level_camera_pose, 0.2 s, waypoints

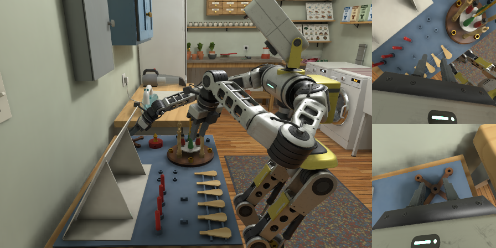R -288 508 1201, -74 67 0, -1 0 100, 44. L 39 344 810, -23 94 26, 76 0 65, 33. Base. Camera 562, 0 35 94, 100 0 0
R428627550426567500499500600044 L510586453477594526576500565033 B500500500

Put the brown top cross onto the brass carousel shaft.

R428632550426567500499500600044
